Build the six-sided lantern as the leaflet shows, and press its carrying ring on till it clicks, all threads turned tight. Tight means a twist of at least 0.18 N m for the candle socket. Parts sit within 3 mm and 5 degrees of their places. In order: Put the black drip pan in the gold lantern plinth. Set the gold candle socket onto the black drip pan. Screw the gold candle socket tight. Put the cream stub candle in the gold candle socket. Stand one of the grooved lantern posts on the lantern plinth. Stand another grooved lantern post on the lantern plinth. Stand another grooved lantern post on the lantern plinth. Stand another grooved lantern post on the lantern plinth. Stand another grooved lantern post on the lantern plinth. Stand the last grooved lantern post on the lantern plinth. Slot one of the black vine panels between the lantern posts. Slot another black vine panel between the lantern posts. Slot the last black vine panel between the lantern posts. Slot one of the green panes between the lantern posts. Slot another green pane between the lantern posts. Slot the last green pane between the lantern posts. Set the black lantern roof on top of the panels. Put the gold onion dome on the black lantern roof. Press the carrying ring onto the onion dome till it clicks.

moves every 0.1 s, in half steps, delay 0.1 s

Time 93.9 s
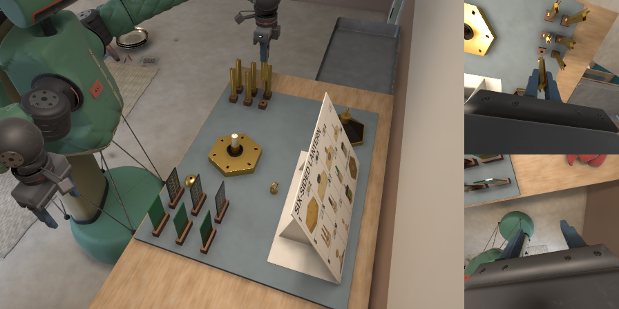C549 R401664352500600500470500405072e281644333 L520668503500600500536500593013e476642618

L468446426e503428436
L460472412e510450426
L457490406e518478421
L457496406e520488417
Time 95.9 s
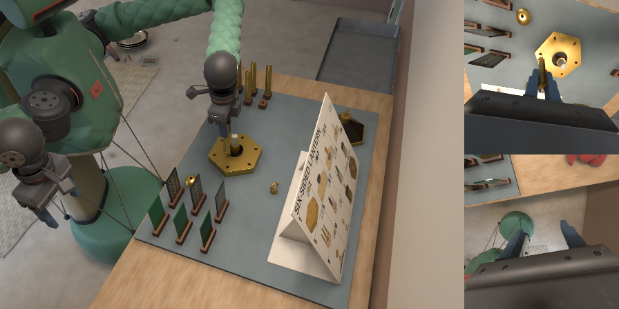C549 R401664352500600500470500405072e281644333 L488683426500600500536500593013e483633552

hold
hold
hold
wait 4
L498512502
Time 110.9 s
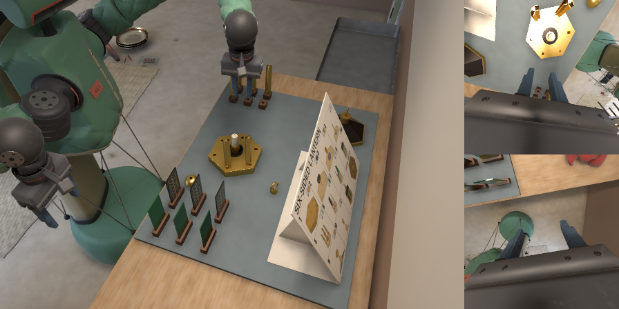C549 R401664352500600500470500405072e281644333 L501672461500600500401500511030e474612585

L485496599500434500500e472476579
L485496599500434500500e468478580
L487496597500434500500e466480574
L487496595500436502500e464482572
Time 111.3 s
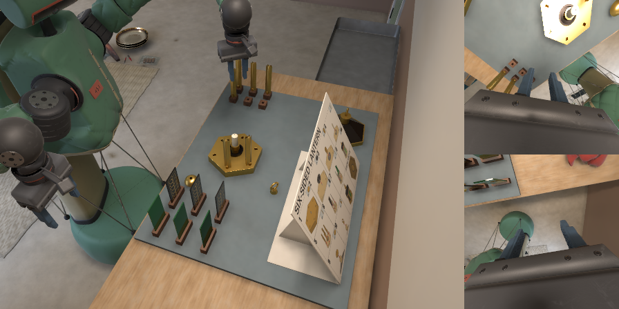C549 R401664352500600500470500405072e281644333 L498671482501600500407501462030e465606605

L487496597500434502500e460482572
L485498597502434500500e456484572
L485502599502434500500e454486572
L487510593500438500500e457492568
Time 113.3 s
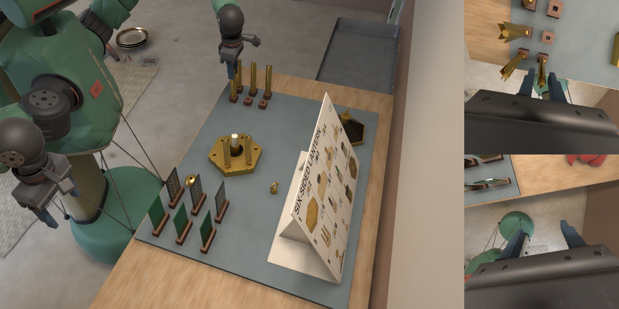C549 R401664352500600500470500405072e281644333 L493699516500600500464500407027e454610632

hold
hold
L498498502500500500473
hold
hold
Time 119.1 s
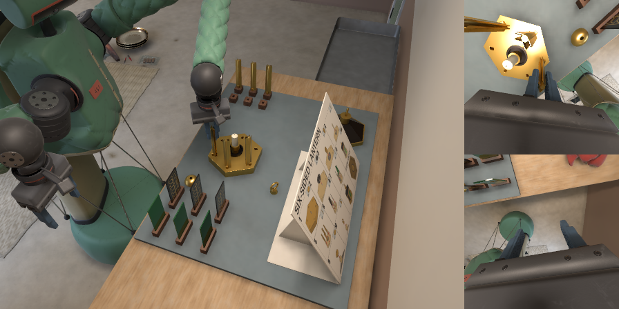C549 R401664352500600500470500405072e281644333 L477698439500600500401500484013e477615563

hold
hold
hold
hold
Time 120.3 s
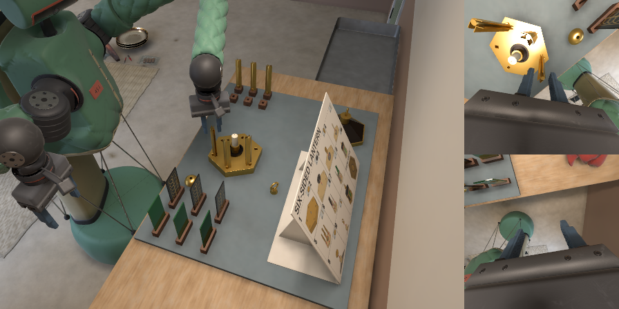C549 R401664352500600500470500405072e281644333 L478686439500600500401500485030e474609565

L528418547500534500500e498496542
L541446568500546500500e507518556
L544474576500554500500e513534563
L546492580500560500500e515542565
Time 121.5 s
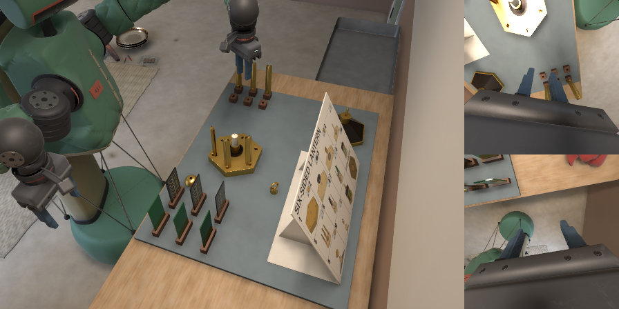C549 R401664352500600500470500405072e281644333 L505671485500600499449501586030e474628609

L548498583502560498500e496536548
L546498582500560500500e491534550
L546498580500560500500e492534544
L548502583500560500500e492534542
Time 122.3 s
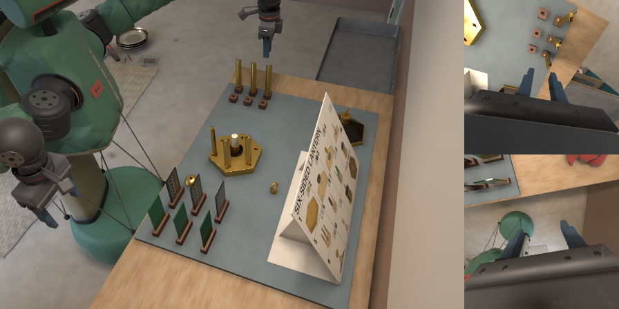C549 R401664352500600500470500405072e281644333 L525678517500600500530500595030e470643630

L503546510500508500500
L498526502
hold
hold
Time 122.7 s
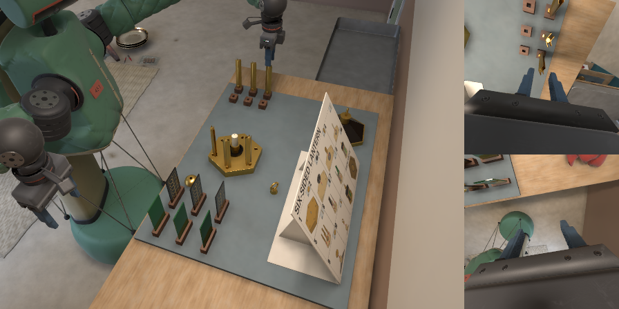C549 R401664352500600500470500405072e281644333 L527686519500600500536500593030e470647631

hold
L498514504500500500497
L498532504
L498542504
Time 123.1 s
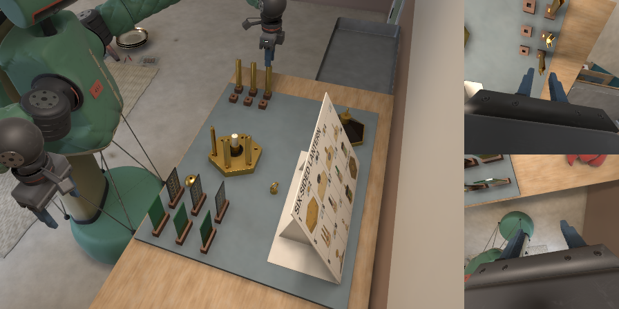C549 R401664352500600500470500405072e281644333 L527689520500600500536500593030e470649632

L498542502
L498538502e506516494
L498532502
L498516502
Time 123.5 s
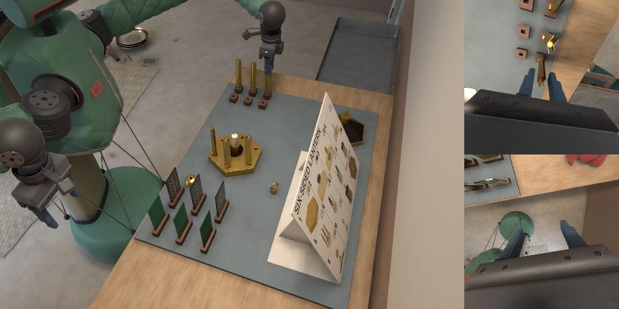C549 R401664352500600500470500405072e281644333 L527698520500600500536500593027e471653633

hold
hold
L498496502500500500473
hold
L498498502
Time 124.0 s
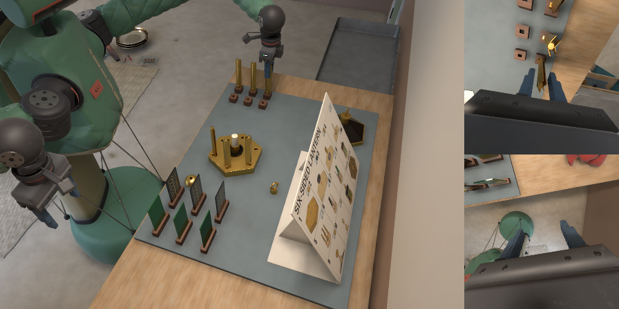C549 R401664352500600500470500405072e281644333 L527700520500600500536500593021e471653633

hold
hold
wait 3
L498478502
L498454502
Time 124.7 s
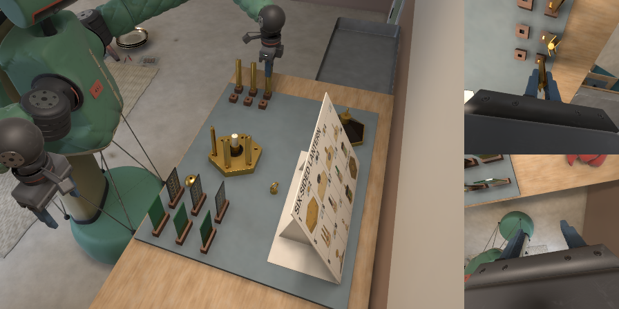C549 R401664352500600500470500405072e281644333 L527700520500600500536500593013e471653633

L498422502
L496404500500498498500e499454484
L495398486500486498500e504446470
L492408468500472500500e510450456
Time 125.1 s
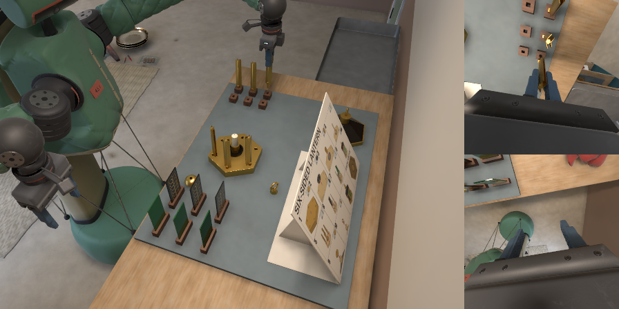C549 R401664352500600500470500405072e281644333 L527682519500600500534500594013e470643630

L487432443500456500500e517456443
L482454425500440500500e519460435
L480476417500432500500e522466427
L478488415500430500500e522470425
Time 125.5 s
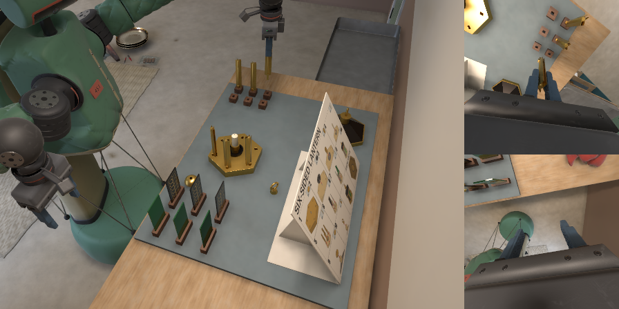C549 R401664352500600500470500405072e281644333 L524670505500600500498500600013e473634617

L478494417500430500500e520474427
L480492417498430498500e518476427
L480494415498430498500e516474421
L478494417500432500500e512472421
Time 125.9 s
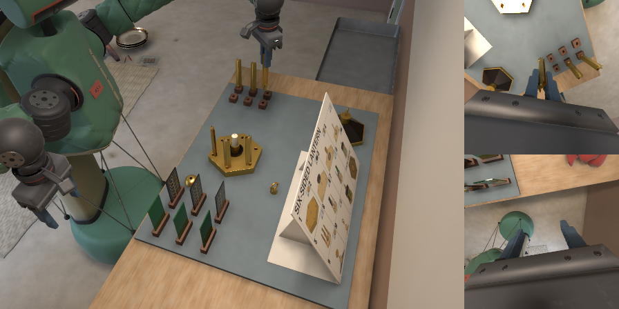C549 R401664352500600500470500405072e281644333 L520669486500600500448500585013e477627603

L478492415500430500500e510472414
L478492415500430500500e506472416
L478494417498430500500e504474414
L480494417498430498500e502474414
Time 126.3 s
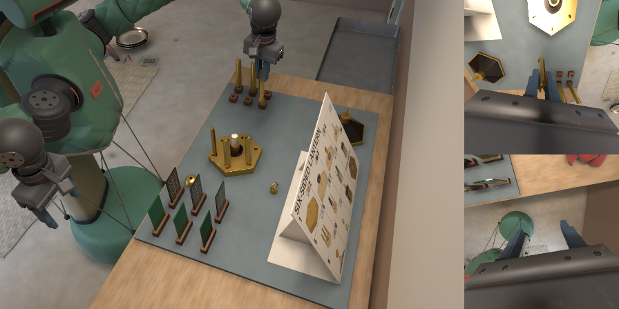C549 R401664352500600500470500405072e281644333 L516668467500600500412499548013e477620586

L480502417500430500500e501478410
L480510421500434500500e500484412
L483536433500444498500e504502426
L486558453498460500500e509518446
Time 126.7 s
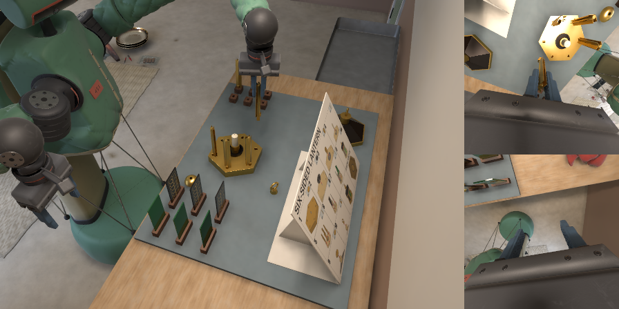C549 R401664352500600500470500405072e281644333 L512671449500600501400500499013e477616570

L491558478498478500500
L496544496
L498520502500498500500
L496504502
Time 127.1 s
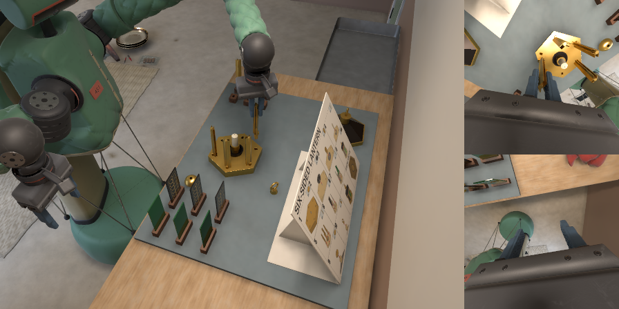C549 R401664352500600500470500405072e281644333 L511683444500600500401500485013e479620567

hold
hold
L500514502
L500532502
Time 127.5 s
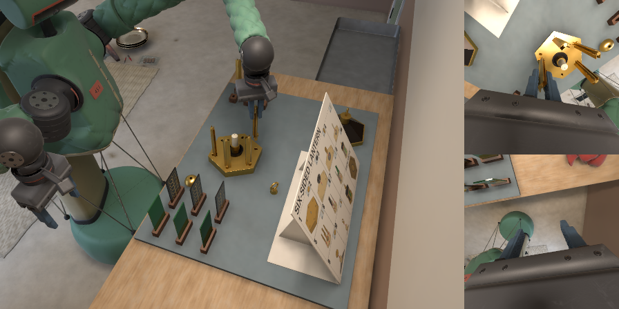C549 R401664352500600500470500405072e281644333 L511683444500600500401500484013e479621567

L498540502e511524489
L498534502e509518488
L498522502e506516490
L496512502e504514490
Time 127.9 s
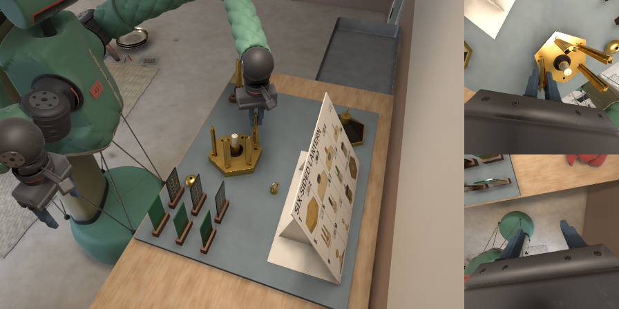C549 R401664352500600500470500405072e281644333 L511692444500600500401500484013e481624567

L498508502e502510492
L498508502
hold
hold
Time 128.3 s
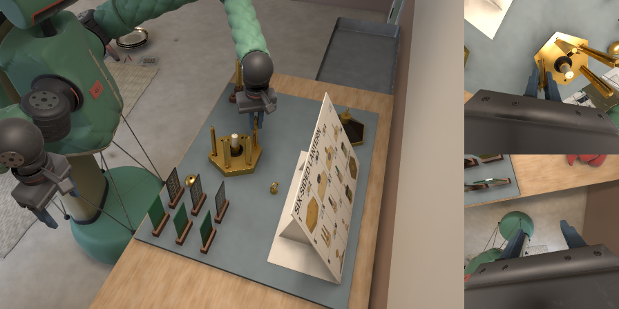C549 R401664352500600500470500405072e281644333 L511694444500600500401500484013e481625566

hold
L498504502498500500500
L498510502
L498514502
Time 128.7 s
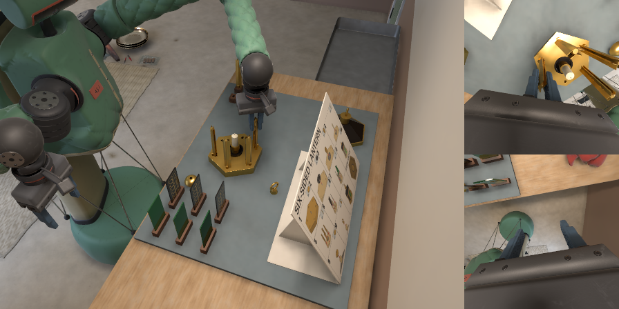C549 R401664352500600500470500405072e281644333 L511696444500600500401500484013e481626567

L498512502
L498506502
hold
hold
L498498502500500500517
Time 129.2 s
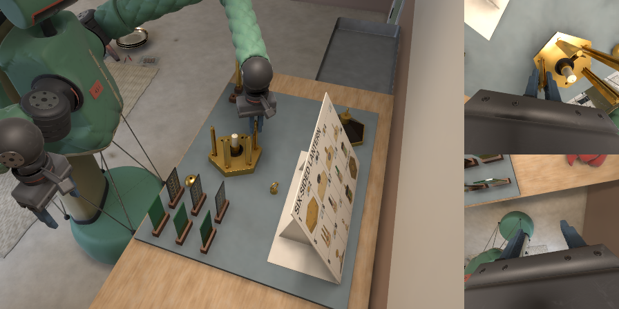C549 R401664352500600500470500405072e281644333 L511698444500600500401500484013e482627567

hold
hold
hold
hold
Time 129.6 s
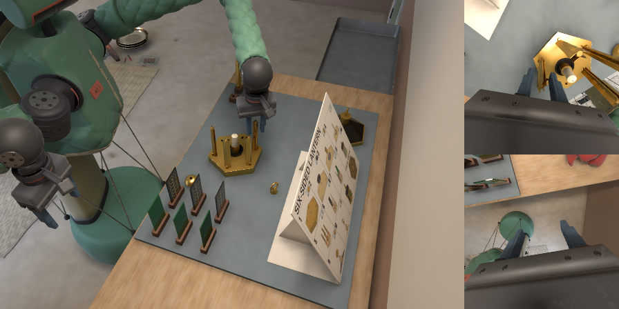C549 R401664352500600500470500405072e281644333 L511698444500600500401500484030e482627567

hold
hold
hold
hold
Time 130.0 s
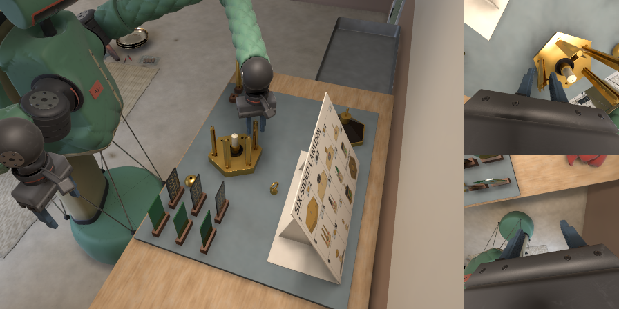C549 R401664352500600500470500405072e281644333 L511698444500600500401500484030e482627567

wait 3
L498474502
L498448502e493480490
L498420506e486466491
L497404512500496500500e484462497
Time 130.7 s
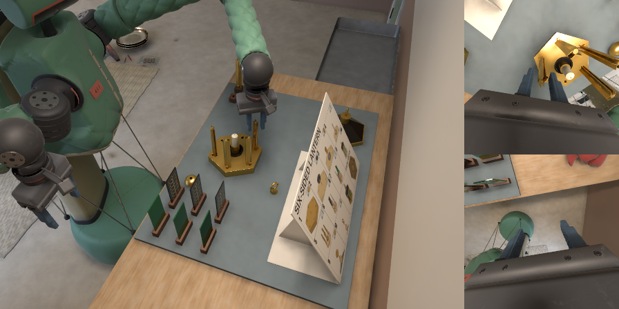C549 R401664352500600500470500405072e281644333 L511691444500600500401500484030e480622567

L498402534500488500500e483460517
L499418562500478500500e482464541
L502448586500470500500e483474565
L503476600500464500500e484482575
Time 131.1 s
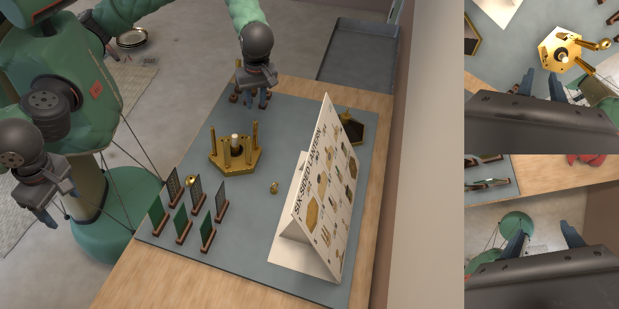C549 R401664352500600500470500405072e281644333 L511673453500600500404500473030e475613578

L503492604500462500500e484488579
L501496606500462500500e480492581
L499496602500462500500e478494577
L501496602500462502500e476494577
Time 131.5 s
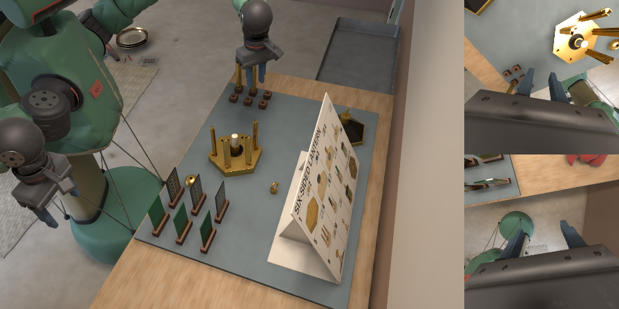C549 R401664352500600500470500405072e281644333 L512671475501600500415500447030e470610598

L501496604500462502500e472494577
L501498602502464500500e470498573
L501498604502462500500e468502574
L501496604500462500500e466502574
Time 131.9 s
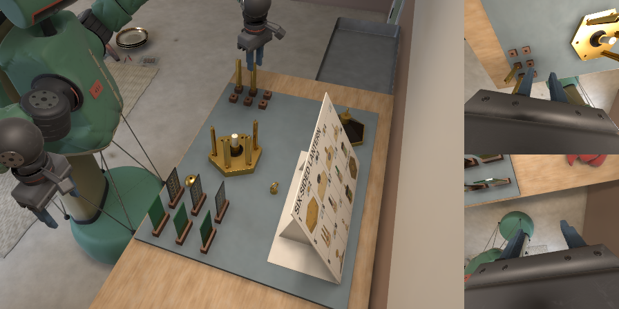C549 R401664352500600500470500405072e281644333 L512671498500600500434500425030e462609617

L501502602500462500500e466504572
L501512600500464500500e467508568
L500536580500470500500
L499560560502478500500
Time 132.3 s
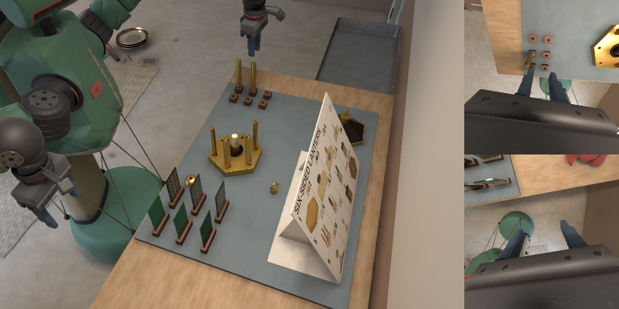C549 R401664352500600500470500405072e281644333 L513674519500600499457500410030e454611633

L500562534502488500500
L499548512500496500500e510518503
L498524502
L496506502
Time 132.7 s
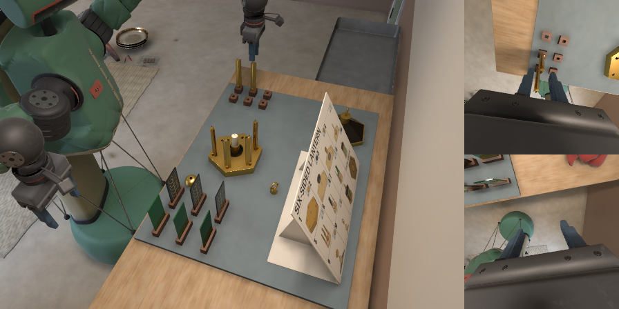C549 R401664352500600500470500405072e281644333 L513686525500600500464500407030e454615636

hold
hold
L498514502500500500497
L498532502
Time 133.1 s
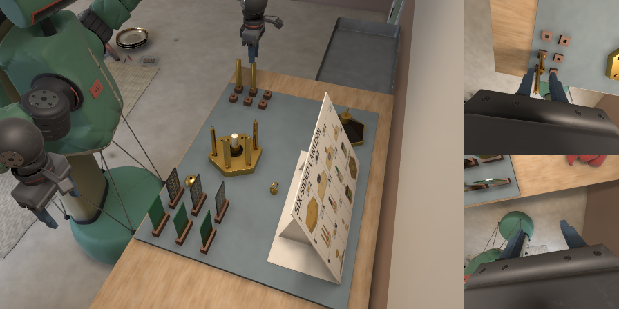C549 R401664352500600500470500405072e281644333 L513686525500600500464500407030e455616636

L498542502
L498542502
L498540502e512516493
L498532502e510512493
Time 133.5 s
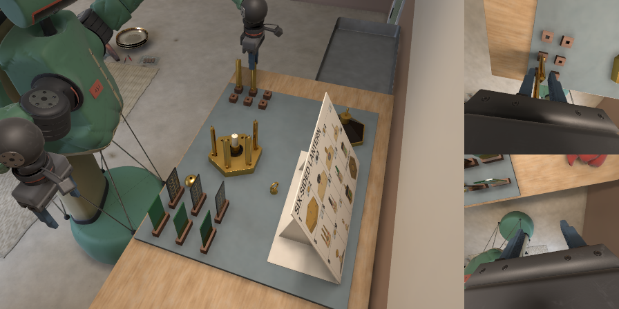C549 R401664352500600500470500405072e281644333 L513696525500600500464500407027e457620636

L498514502e508508494
L498504502
hold
L498498502500500500473
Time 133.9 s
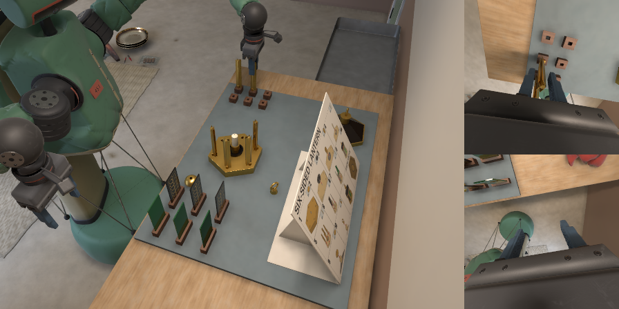C549 R401664352500600500470500405072e281644333 L513700525500600500464500407027e457620636

hold
hold
hold
hold
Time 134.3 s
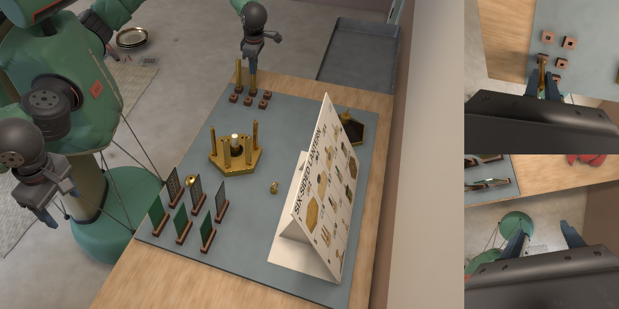C549 R401664352500600500470500405072e281644333 L513700525500600500464500407013e457620636

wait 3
L498478502
L498454502
L498424502e488472495
L496404500500502500500e486464491
